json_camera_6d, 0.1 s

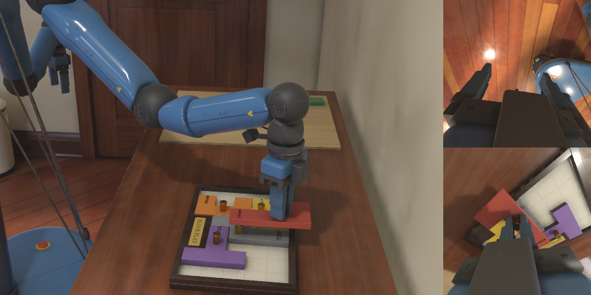R 115 121 1117, -2 90 44, -58 35 -74, 15. L -600 -229 2125, -1 90 44, 58 36 -73, 94. Base. Camera 1424, 2 -90 -44
{"right": {"position": [0.115, 0.121, 1.117], "rotation": [0.818, 0.265, -0.511, -0.576, 0.350, -0.739], "gripper": 0.015}, "left": {"position": [-0.600, -0.229, 2.125], "rotation": [0.811, -0.244, 0.531, 0.584, 0.362, -0.726], "gripper": 0.094}, "base": [0.000, 0.000, 0.000]}

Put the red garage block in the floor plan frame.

{"right": {"position": [0.078, 0.141, 1.074], "rotation": [0.812, 0.268, -0.518, -0.583, 0.348, -0.734], "gripper": 0.000}, "left": {"position": [-0.600, -0.229, 2.125], "rotation": [0.811, -0.244, 0.531, 0.584, 0.362, -0.726], "gripper": 0.094}, "base": [0.000, 0.000, 0.000]}
